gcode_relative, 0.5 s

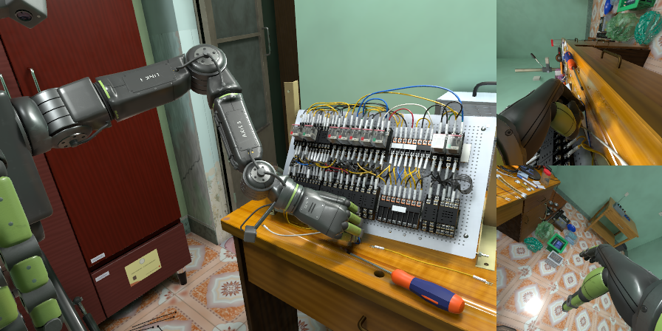R 521 32 295, 0 0 -100, 100 0 0, 96, tips 15 -12 123, 21 106 124, 4 106 125, -13 107 122, -28 104 102. L 486 548 12, 25 70 -67, -96 25 -9, 0, tips 21 -44 80, 17 -50 125, 6 -43 75, -10 -40 66, -22 -39 59. Camera 767 28 425, -68 63 -38, 71 69 -12

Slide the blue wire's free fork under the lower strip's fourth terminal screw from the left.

T2 G91 G1 X7.7 Y-12.6 Z0.6 A-1.2 B0.4 C-5.4 S0.0
T2 M100 (index) -0.6 2.7 -1.0
